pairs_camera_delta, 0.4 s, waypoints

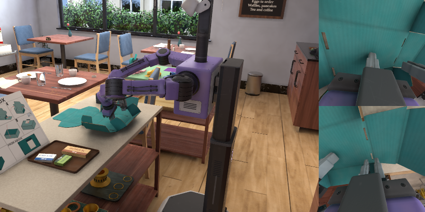R -224 14 1790, 24 94 26, 32 -33 89, 18. L -282 90 1698, 9 71 70, 31 -69 66, 0. Base. Camera 722, 3 -93 -36

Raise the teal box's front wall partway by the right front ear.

R: position x=-8 y=-43 z=-12 rotation rx=+1.8 ry=-1.8 rz=+4.8 grip=+32 | L: position x=+2 y=+8 z=+2 rotation rx=-0.5 ry=+0.3 rz=-0.2 | base forward=+0 left=+0 turn_left=+0.0
